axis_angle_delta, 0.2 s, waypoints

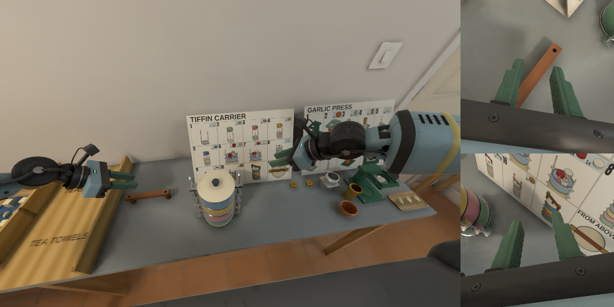R 514 -212 180, 44 53 -73, 77 -64 0, 34. L 523 284 132, 32 -62 -72, -88 -47 1, 33. Base. Head -7 45. Camera 179 -11 569, 70 -9 -71, -13 -99 0

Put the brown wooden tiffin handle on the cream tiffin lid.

right position: 0.1 -0.5 -0.2; rotation: -0.20 -0.11 -0.97 0.2
left position: 0.0 0.8 -0.5; rotation: -0.07 -0.05 -1.00 9.0; gripper: 3.7
base: 0.0 0.0 0.0
